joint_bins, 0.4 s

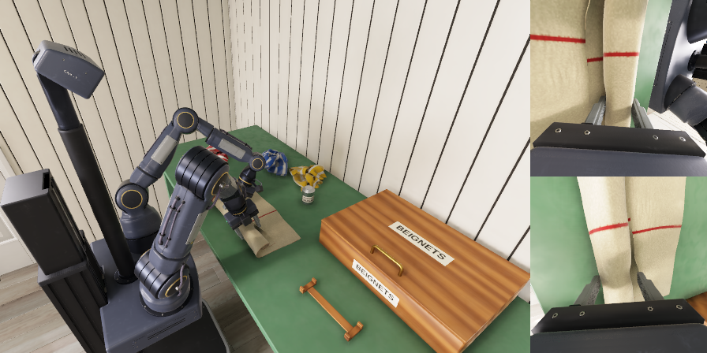R joints -19 24 12 124 -54 39 -18, 395 -79 41, 31 0 -95, 95 0 31, 66. L joints -8 49 10 84 -13 88 -61, 398 89 31, -59 0 -81, -81 0 59, 44. Torso joints 408. Base. Camera 31 -784 794, 44 71 -55, 85 -53 -1

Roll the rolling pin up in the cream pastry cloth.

112 130 112 142 82 112 177 154 128 128 128 128 128 128 128 92 128 128 128 128
